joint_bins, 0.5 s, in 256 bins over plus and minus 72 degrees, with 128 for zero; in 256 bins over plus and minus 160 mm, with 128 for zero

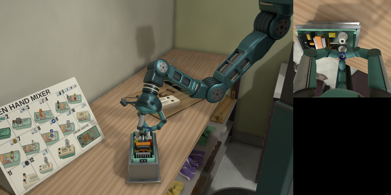R joints -73 38 87 28 -91 145, 177 523 124, -2 4 -100, 47 -88 -5, 18, tips 0 -17 136, 15 9 136, -15 9 135. Torso joints 665. Base. Camera -552 998 702, 75 -49 -45, -55 -84 -1

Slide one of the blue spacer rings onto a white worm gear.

128 127 127 128 130 127 5 128 128 128 128 128 128 128 128 128 128 128 128 128
